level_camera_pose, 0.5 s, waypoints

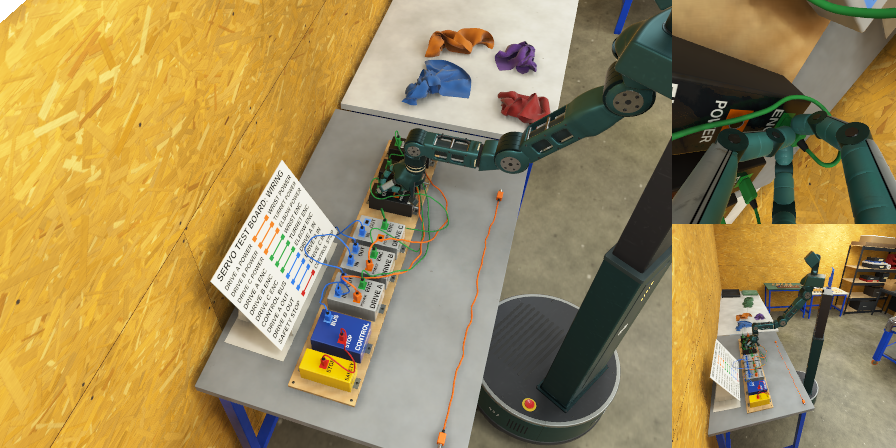R 78 1466 1304, -61 76 22, -72 -65 24, 7, tips 0 3 146, 14 8 151, -14 8 151. Base. Camera 1556, -4 78 62, 100 5 0
R519867576439576522428435524007t500500500i500500500m500500500 B500500500

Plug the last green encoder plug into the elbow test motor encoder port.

R519867576440577521427436524009t500496500i502502500m498501500
